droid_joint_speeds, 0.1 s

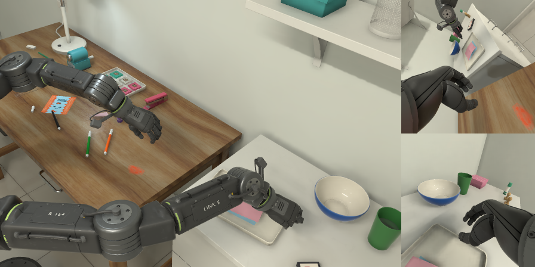R joints 106 60 -112 48 72 -51 81, 640 -633 120, 46 9 -88, 26 -97 3, 23, tips 12 22 104, 20 58 105, 5 58 105, -8 34 56, -18 33 50. L joints 103 -5 -87 73 75 -61 10, 540 -200 165, 33 10 -94, -38 93 -4, 25, tips 12 -21 104, 18 -58 106, 4 -58 105, -11 -58 102, -23 -60 92. Torso joints 516. Camera -10 -873 919, 58 50 -64, 68 -73 6

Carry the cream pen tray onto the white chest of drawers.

[0.40, 0.39, 0.01, 0.57, -0.23, -0.33, 0.04, 0.71, 0.000, 0.000, 0.000, 0.000, 0.000, 0.000, 0.000, 0.000, 0.000, 0.000, 0.000, 0.000, 0.000, 0.000, 0.000, 0.00, 0.00, 0.00, 0.00, 0.00, 0.00, 0.00, 0.69, 0.000, 0.000, 0.000, 0.000, 0.000, 0.000, 0.000, 0.000, 0.000, 0.000, 0.000, 0.000, 0.000, 0.000, 0.000, 0.000]
